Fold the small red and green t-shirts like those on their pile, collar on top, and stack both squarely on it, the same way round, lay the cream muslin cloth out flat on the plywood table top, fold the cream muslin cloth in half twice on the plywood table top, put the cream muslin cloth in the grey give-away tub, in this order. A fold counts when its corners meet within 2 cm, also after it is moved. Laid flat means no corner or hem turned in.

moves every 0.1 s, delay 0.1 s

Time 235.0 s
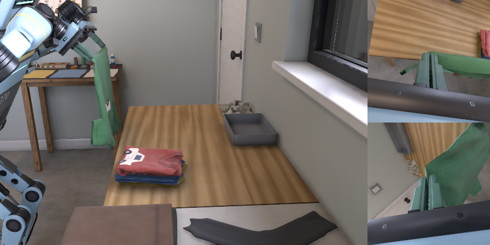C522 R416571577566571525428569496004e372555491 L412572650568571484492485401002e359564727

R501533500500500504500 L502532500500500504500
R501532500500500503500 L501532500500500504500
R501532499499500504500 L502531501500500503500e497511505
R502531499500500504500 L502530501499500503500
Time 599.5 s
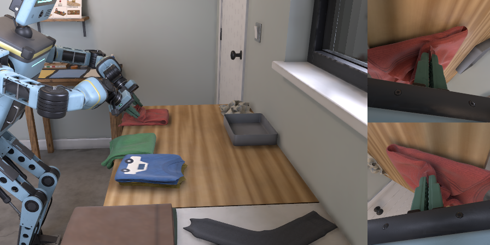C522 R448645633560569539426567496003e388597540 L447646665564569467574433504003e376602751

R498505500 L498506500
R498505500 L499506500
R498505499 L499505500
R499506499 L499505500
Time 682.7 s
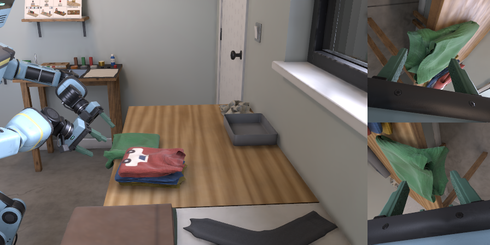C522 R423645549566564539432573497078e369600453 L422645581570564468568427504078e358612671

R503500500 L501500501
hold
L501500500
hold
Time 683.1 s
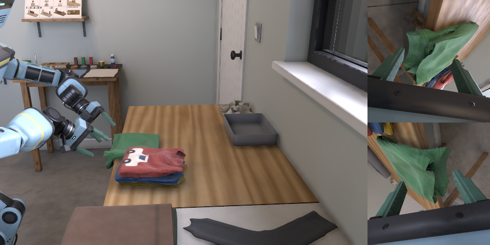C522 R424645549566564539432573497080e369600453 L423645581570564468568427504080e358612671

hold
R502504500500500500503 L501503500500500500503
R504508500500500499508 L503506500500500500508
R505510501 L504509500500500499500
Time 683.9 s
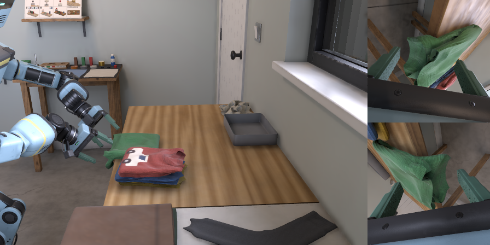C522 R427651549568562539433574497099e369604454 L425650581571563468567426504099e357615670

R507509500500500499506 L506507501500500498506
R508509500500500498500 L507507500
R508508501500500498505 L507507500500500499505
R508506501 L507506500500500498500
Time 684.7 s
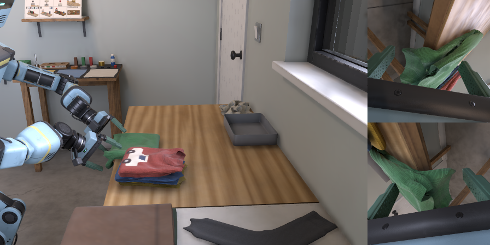C522 R434656549570559540437578497110e369607457 L432656582574559468564423503110e357618668

R510501501500500498500 L510501500500500498500
R512500501500500498500 L511500500500500498500
R513500501 L511500501e504496497
R512500500500500499500 L510499501500500499500
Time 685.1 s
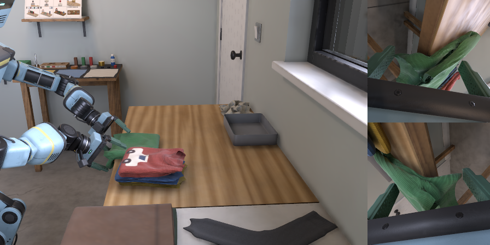C522 R439657549572557540439579497110e370607459 L436656582575558468562421503110e358617667

R509499500500500499493 L508499500500500499493
R504498500 L504499500
R500495500500500500487 L500496500500500501490
R498493500500500501500 L498494500500500501490
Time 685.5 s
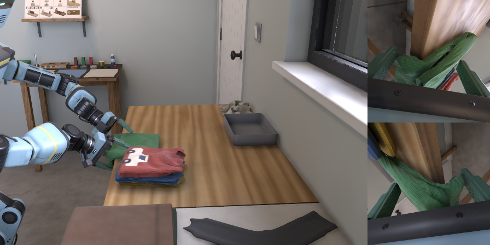C522 R441656550572557540439580497095e371607459 L438655582575557468562421503093e359616666

R498491500500500502493 L498493500500500501494
R498490500 L498493500500500501495
R498491500500500501492 L498493500500500502488
R498493500 L498494500
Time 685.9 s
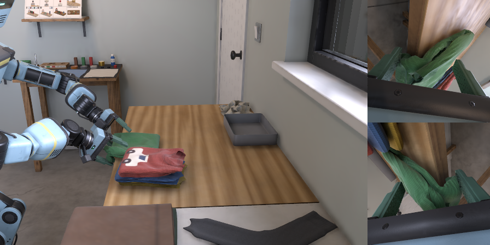C522 R440651550571558540438578497080e371604459 L438652582574559468563423503081e360614667

R498494500500500501493 L499495500500500501485
R498496500 L499497500
R499497500500500501493 L499497500500500500494
R499497500 L498498500500500501500
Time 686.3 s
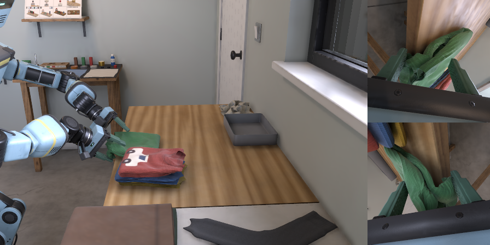C522 R440650550570559540437577497066e372603458 L437650582573560468564423503066e360614667

R498497500500500501493 L498498500500500501494
hold
R498499500500500500496 L499499500500500500494
R498499500
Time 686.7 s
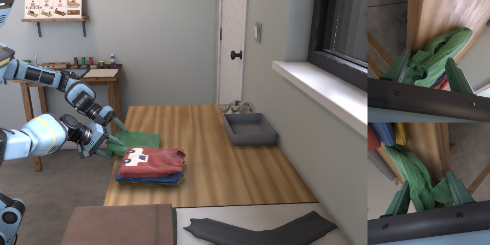C522 R439649550570559540436577497055e372602458 L436650582573560468565424503054e360613668

R498500500499500501500 L499500500
L499500500
R500500500500500500500
hold
hold
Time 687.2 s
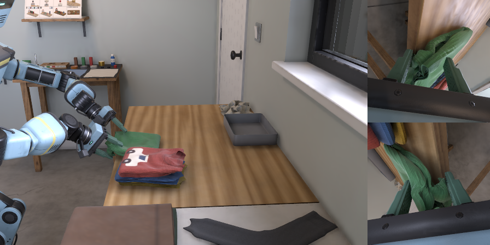C522 R439649549570560539436577497055e372602458 L436650582573560468565424503054e360613668

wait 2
R501501500500500500506 L499501500500500501494
R501501500500500499513 L499501500500500501490
R501502500 L499501500500500500490
R502502500500500499508 L499502500500500500490
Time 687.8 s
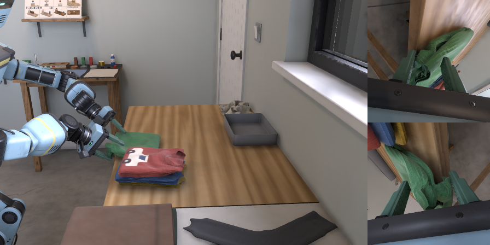C522 R439649549570559539436577497068e371603458 L436650582573561468565424503044e360613668

R502503500
R502503501500500499509 L499502500500500500492
R502504500
R501504500500500499508 L499502500500500501493
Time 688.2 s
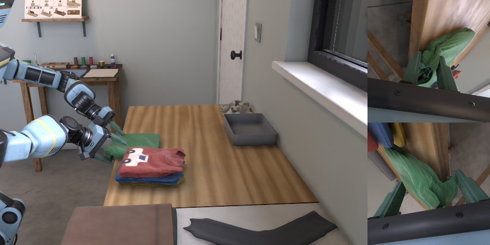C522 R440651550571559539437578497085e371604458 L435651582572561468565424503027e360614668

R501505500 L499502500
R501506500501500498505 L498501500500500500493
R500507500 L498501500
R499508500500500499506 L499502500500500500495
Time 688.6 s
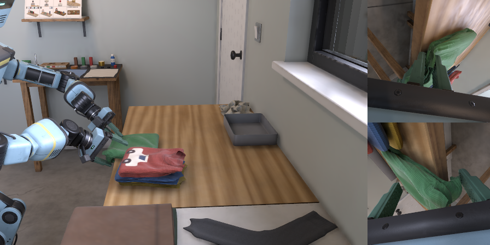C522 R440654550572557540439579497104e371606458 L435651582572561467565424503010e359614668

R499508501500500499500e496512501 L499502500
R499509501500500498505e490524501 L499502500500500501495
R499507502e482540504 L499502500500500501495
R500506500500500499500e474551507 L499503500
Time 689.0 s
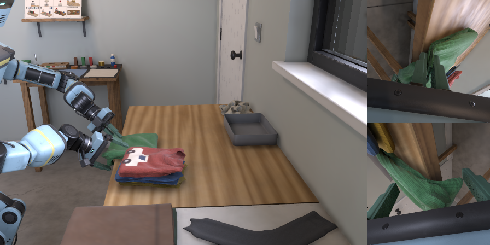C522 R439657550573555540441580497109e366616460 L434652582572562467566425503009e359614668

R502504499500500499500e472551511
R503503497500501498500e474544514
R504502498e480533514
R505502498e486522512
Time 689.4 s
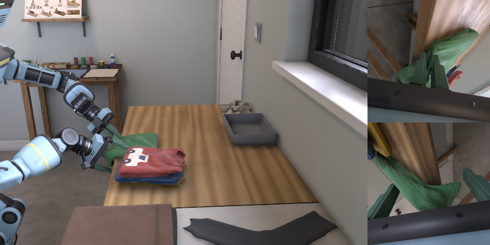C522 R440659550574555540442581497109e356635465 L434652582572561467566425503009e359614668

R506500500500500499500e492512509
R505500501e497506506
hold
hold
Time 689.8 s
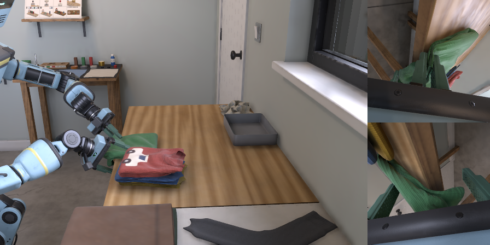C522 R442659550574554540442581497109e354638468 L434652582572561467566425503009e359614668

hold
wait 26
R501499500
R501497500
R500496500
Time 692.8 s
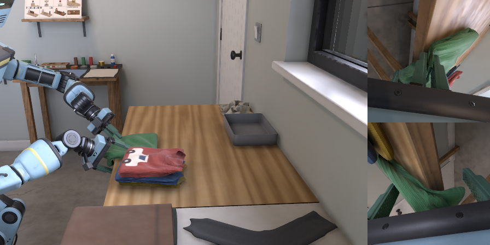C522 R442658550574554540442582497109e354638468 L434652582572561467566425503009e359614668

R500496500500500501496
R500496500
R500495500500500501495
R498495499500500501500
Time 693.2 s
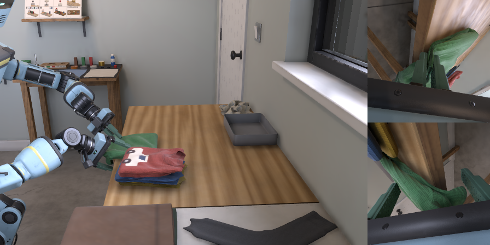C522 R442656550574555540441581497103e355637468 L434652582572561467566425503009e359614668

R496495499500500501500
R493494499500500502500
R491493500500500502494
R490493500500500502500
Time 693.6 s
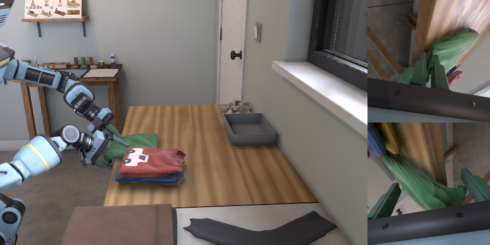C522 R440654549572556540440580497097e355636466 L434652582572561467566425503009e359614668

R490493500500500502493
R491493499500500502500
R493493499500500502494
R494492500499500502500
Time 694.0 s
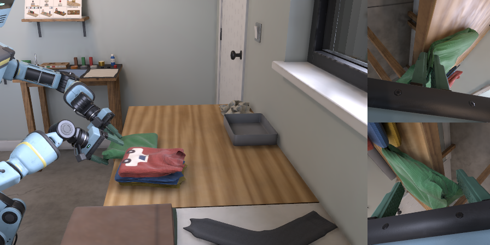C522 R436651549571558540437578497084e355636465 L434652582572561467566425503009e359614668

R496492500499500502494
R497492500500500502500
R498492500500500501496
R499492500500500501500
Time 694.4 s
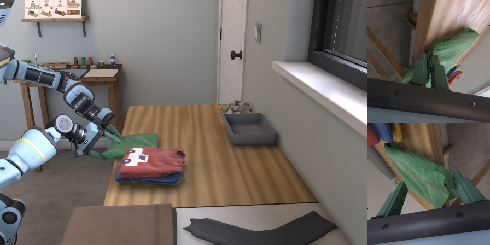C522 R434647549569561539435576497074e356634465 L434652582572561467566425503009e359614668

R500493500500500501496
R500493500
R500494501
R500497500
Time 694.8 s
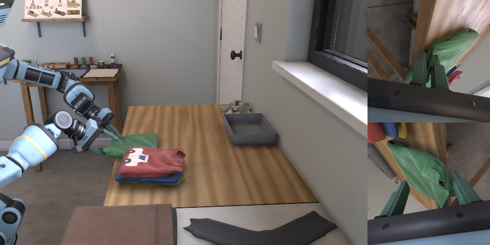C522 R434644549569561539435576497070e358633465 L434652582572561467566425503009e359614668

R500499500
hold
hold
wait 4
R501502500500500500497
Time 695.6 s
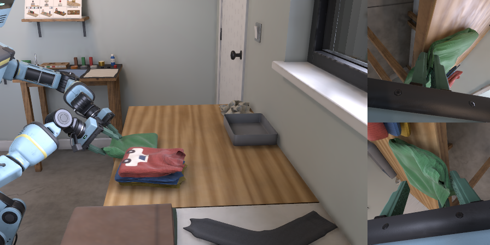C522 R434643549569561539435576497070e358633465 L434652582572561467566425503009e359614668

R503503500
R504504500
R505505501500500500494
R505506501
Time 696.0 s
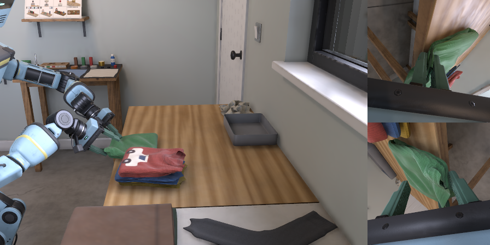C522 R435645549569561539435576497061e358633465 L434652582572561467566425503009e359614668

R505505500500500500496
R504505500
R504505500500500500497
R504505500
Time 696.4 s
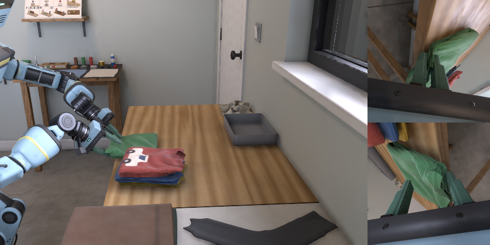C522 R437647549569561539435576497054e358634466 L434652582572561467566425503009e359614668

R504504500
R504504500
R503503500
hold
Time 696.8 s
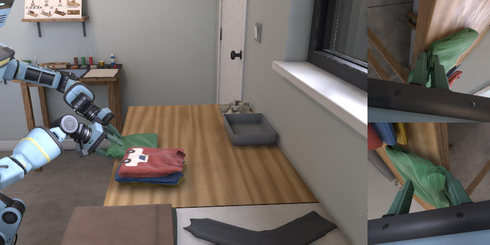C522 R439649549569561539435576497054e358634466 L434652582572561467566425503009e359614668

R501500500500500500497
hold
hold
hold
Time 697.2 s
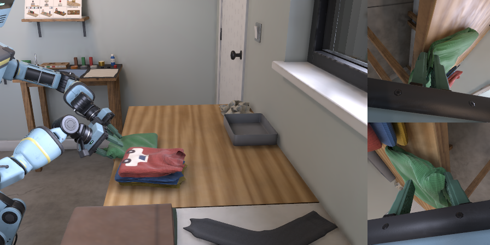C522 R439649549569561539434575497051e358634466 L434652582572561467566425503009e359614668

hold
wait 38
R498500500
R496499500500500500496
R494498500
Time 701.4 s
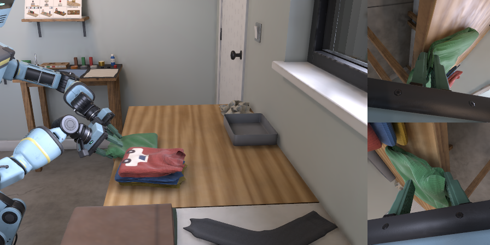C522 R438649549569561539435576497047e358634466 L434652582572561467566425503009e359614668

R493497500500500500497
R493497499
R494497499
R495497500
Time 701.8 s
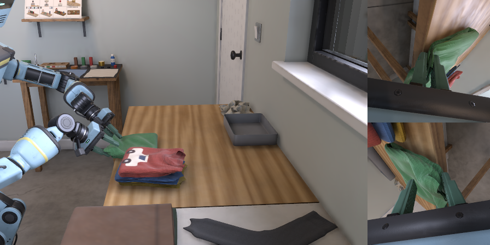C522 R435647549569561539435576497044e357634465 L434652582572561467566425503009e359614668

R495497500
R497499500
R499500500500500500497
hold
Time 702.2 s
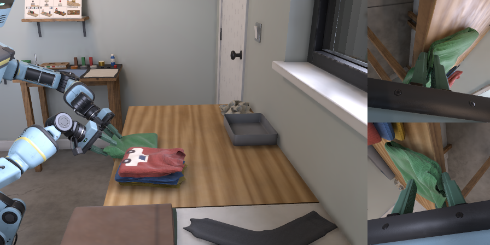C522 R434647549569561539435576497041e357634465 L434652582572561467566425503009e359614668

hold
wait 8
R500501500500500499495
R499502500500500498489
R498503500500500498500
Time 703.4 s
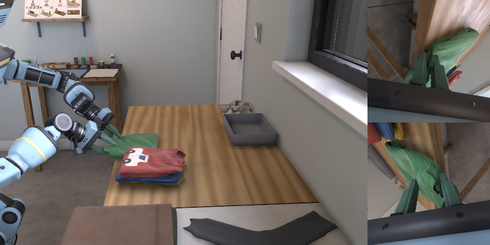C522 R433647549570560539436577497030e356635464 L434652582572561467566425503009e359614668

R498503500500500498493
R498503500500500498500
R499503500500500498494
R499502500
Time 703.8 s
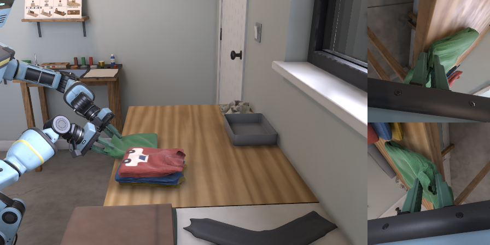C522 R433648549571558539438578497017e354636464 L434652582572561467566425503009e359614668

R499502499500500499494
R499503499
R498503500500500500496
R498502500
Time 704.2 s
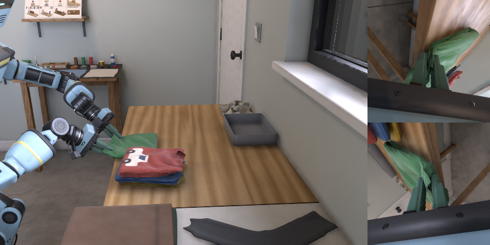C522 R432649549572557539439579497008e354636464 L434652582572561467566425503009e359614668

R499502500
R499502500
R499502500
hold
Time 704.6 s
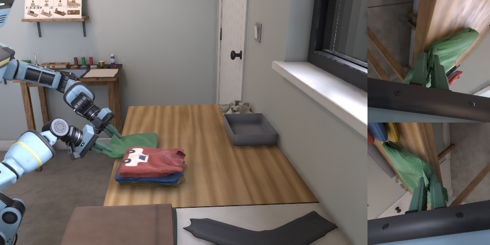C522 R432650549572557540439579497008e353637464 L434652582572561467566425503009e359614668

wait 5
R501499500 L500501500
R502495500500500502500 L500496500500500502500
R504491501500500504500 L501491500500500503500
R505487501500500505500 L502487500500500504500
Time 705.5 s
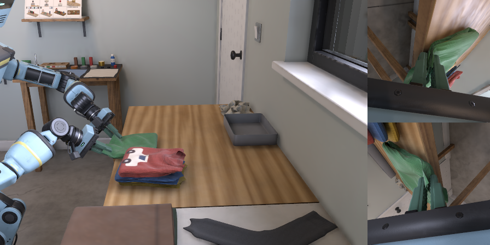C522 R432648549571559540437578497008e355635464 L434651582571563467567426503008e360613668

R505485500500500506500 L503484500500500504500
R505483500499500507500 L503482500500500504500e507484499
R506482501499500507500 L504481500500500504500e507483499
R507481501500500507500 L504481499499500505500e507484498
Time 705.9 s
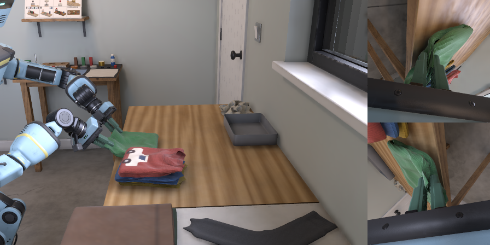C522 R434642549565565539430572496008e361630466 L436644582567567468571430503008e363606668

R507482500500500507500 L504481499499500506500
R507480500499500507500 L505480500499500507500
R507480501499500507500 L505480500499500507500
R507481501500500506500 L506481500500500506500
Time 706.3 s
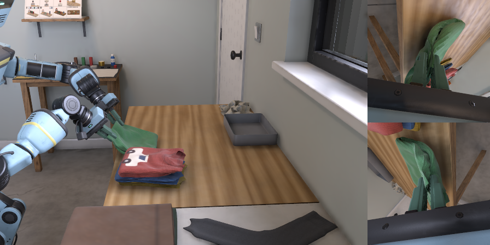C522 R438633549558572539423564496008e368623470 L438636582561572467577437504008e366600666

R507482500500500506500 L506482500500501506500
R507483500500500506500 L505483500500500506500
R506484500499500505500 L505484500499500506500
R505486500499500505500 L505487500499500505500
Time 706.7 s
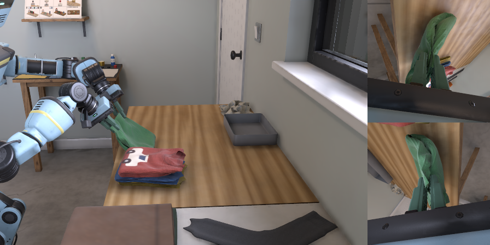C522 R441626549551577538418557496008e372617473 L440628582554577467583444504008e368595663

R504488500500500504500 L505489500500500504500
R503493500 L502494500
hold
L500500501
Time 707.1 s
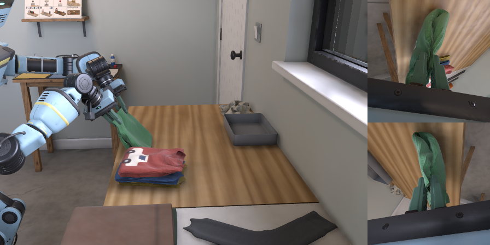C522 R442622549548579538415553496008e374614474 L442624582551580467585448504008e370593662

hold
hold
hold
R501495500500500503500 L501494500499500503500
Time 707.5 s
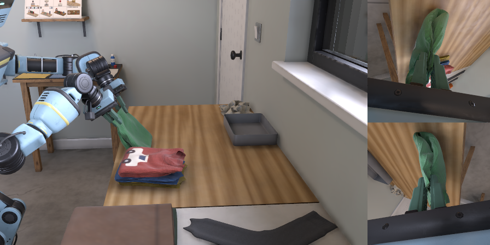C522 R442622550548579538415553496008e374614474 L442624582551580467585448504008e370593662

R502489500500500505500 L501488500499500505500
R503484501499499506500 L501484499500500506500
R502484501499499506500 L501484499500500506500
R502481500500500507500 L502481500499501507500
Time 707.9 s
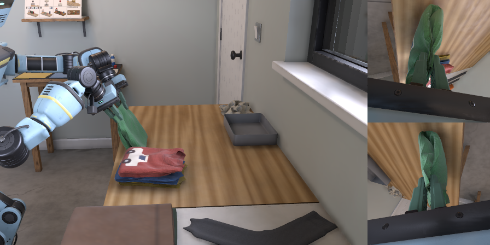C522 R443616550541583538411546495008e378609478 L443618582544583466589454505008e371589659

R502480500500500508500 L501480500499501508500
R502478500499500508500 L501478500500500508500
R501478500499500508500 L500477500500500509500
R500477500499500508500 L499476500500500509500
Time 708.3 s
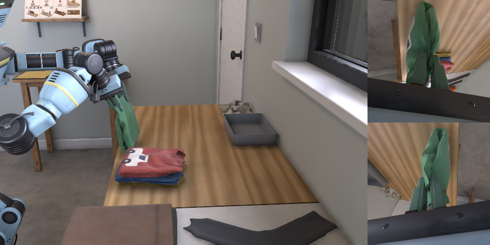C522 R444607550531587538407535495008e382600482 L444609582534588466594465505008e374583655

R499476500499500509500 L498476499500500509500
R498476500500500508500 L497476499499500509500
R498476500500500508500 L497476500499500508500
R498477500499500508500e504472508 L497476500499500508500
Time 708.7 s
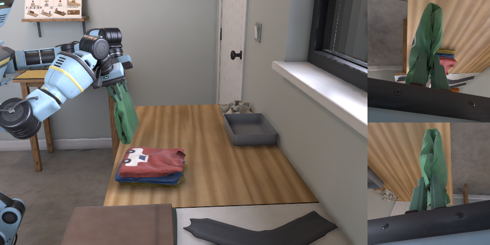C522 R443596550520591537403523495008e384590487 L443599582523591465597478505008e376575649

R497477500499500508500e503468505 L496476499500500508500
R496478500499500507500e501468503 L495478499500500508500
R496478500500500507500e500471505 L495478499500501507500
R497480500500500506500e500474507 L495481500499500506500
